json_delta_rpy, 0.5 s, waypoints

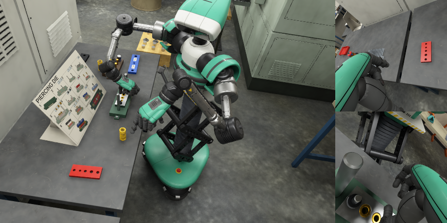R 369 -115 927, -3 2 -100, -86 50 4, 23, tips 17 21 106, 17 73 107, 6 44 74, -10 40 66, -21 39 59. L 498 338 1190, 0 0 -100, -100 0 0, 72, tips 15 12 123, 16 -105 124, 6 -43 75, -10 -40 66, -21 -39 60. Base. Camera 790 836 1849, -42 -57 -70, -86 50 11

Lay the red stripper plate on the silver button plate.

{"right": {"position": {"x": 1.5, "y": 0.5, "z": -0.5}, "rotation": {"roll": -0.4, "pitch": -0.2, "yaw": 0.0}, "thumb": {"thumb_x": 0.0, "thumb_y": 0.1, "thumb_z": 0.0}, "index": {"index_x": 0.0, "index_y": -0.6, "index_z": -0.1}, "middle": {"middle_x": 0.0, "middle_y": 0.1, "middle_z": -0.4}, "ring": {"ring_x": -0.1, "ring_y": 0.2, "ring_z": -0.9}, "little": {"little_x": 0.4, "little_y": -0.1, "little_z": 0.0}}, "left": {"position": {"x": 1.4, "y": 0.5, "z": -0.7}, "rotation": {"roll": 0.2, "pitch": 0.1, "yaw": -0.1}, "grip": 0.74, "thumb": {"thumb_x": -0.1, "thumb_y": -0.3, "thumb_z": 0.1}, "index": {"index_x": 0.2, "index_y": -0.2, "index_z": 0.4}, "middle": {"middle_x": 0.0, "middle_y": 0.0, "middle_z": -0.1}, "ring": {"ring_x": -0.5, "ring_y": 0.5, "ring_z": 0.1}, "little": {"little_x": 0.2, "little_y": -0.1, "little_z": 0.0}}, "base": {"forward": 60.2, "left": 72.6, "turn_left": -15.3}}
